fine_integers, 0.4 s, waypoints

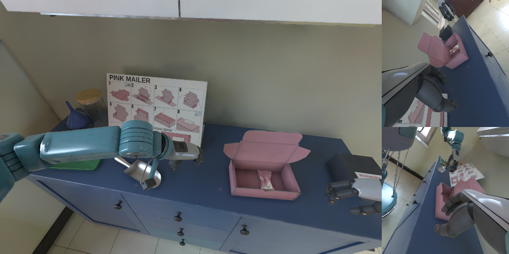R 380 -356 920, 4 10 -99, 34 93 11, 36, tips 15 21 125, 21 72 125, 4 72 125. L 431 80 918, 21 6 -98, -48 88 -5, 50, tips 15 -14 125, 21 -80 125, 4 -79 125. Base. Head 10 44. Camera 151 14 1362, 71 13 -69, 18 -98 0
37999,-35642,92032,5437,30698,1709,3590,1487,2123,12464,2109,7185,12537,411,7243,12528,43079,7978,91799,-7353,28328,78,5025,1488,-1434,12466,2134,-7978,12519,416,-7939,12509,0,0,0,1761,7666

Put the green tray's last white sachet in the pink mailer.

38024,-35630,92048,5435,30697,1680,3574,1503,2130,12425,2111,7261,12501,408,7224,12522,41964,20335,91637,-14176,26244,697,5025,1486,-1443,12467,2131,-7965,12555,422,-7907,12475,1,0,0,1764,7667
